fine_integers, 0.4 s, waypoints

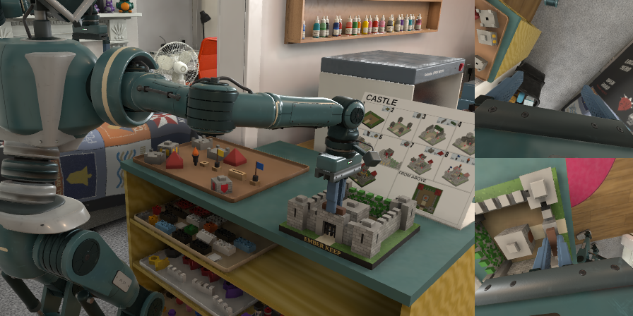R 113 -688 894, -4 1 -100, -93 36 4, 13. L 478 233 1102, 0 0 -100, 0 100 0, 110. Base. Camera -820 -830 1322, 88 35 -33, 38 -93 2
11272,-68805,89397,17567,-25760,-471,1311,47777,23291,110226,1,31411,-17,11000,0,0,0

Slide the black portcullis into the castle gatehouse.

11274,-68804,89397,17562,-25745,-486,760,47778,23290,110226,-9,31418,-8,11000,-19,-6,0
